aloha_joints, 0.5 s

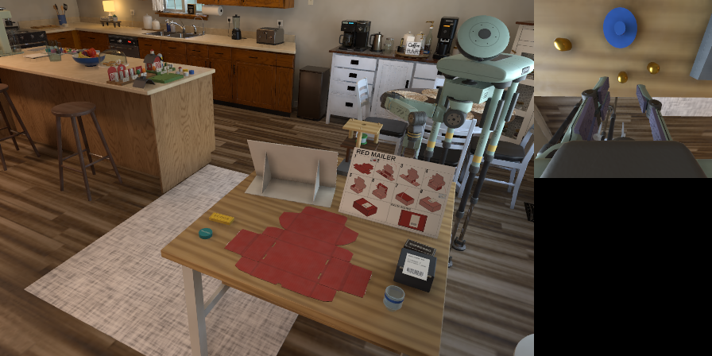R joints 73 95 -83 131 -81 92 -144, 582 -46 81, -1 1 -100, 37 -93 -1, 44. Torso joints 613. Base. Camera 2332 757 927, -59 -65 -48, -75 67 2
[1.279, 1.657, -1.442, 2.281, -1.414, 1.610, -2.509, 0.37, 0.613, 0.000, 0.000, 0.000]

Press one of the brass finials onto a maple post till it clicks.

[1.282, 1.633, -1.497, 2.291, -1.475, 1.582, -2.507, 0.37, 0.613, 0.000, 0.000, 0.000]
